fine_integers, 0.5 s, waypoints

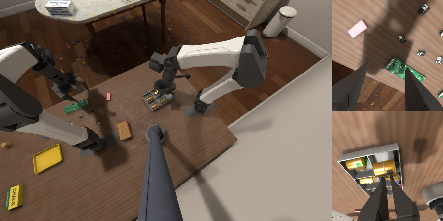R 200 -146 54, -8 30 -95, -97 -25 0, 11. L 321 298 92, -3 -2 -100, -53 85 0, 75. Camera -108 -20 619, 34 -13 -93, -35 -94 0
20001,-14608,5389,-23163,17879,3676,1108,32095,29834,9231,8534,-29882,161,7500

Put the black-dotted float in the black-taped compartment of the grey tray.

19981,-14625,3958,-23169,17887,3678,778,32100,29833,9268,8529,-29904,164,7500
